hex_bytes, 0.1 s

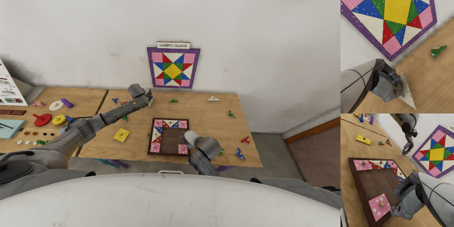R 100 688 226, 0 100 0, -47 0 88, 27, tips 15 29 134, 26 72 135, 7 73 135, -11 43 71. L -168 695 578, 0 100 1, -16 1 -99, 4, tips 17 -40 134, 25 -62 135, 7 -58 135, -10 -43 65. Base. Head 2 57. Camera 1558, 0 84 54, 100 0 0

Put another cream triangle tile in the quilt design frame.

6FF8957F080280683DBC38008008008008008008008008008008008008AF8DE7E27E98038E6FF1800800800800800800800800800800800800800800800800800
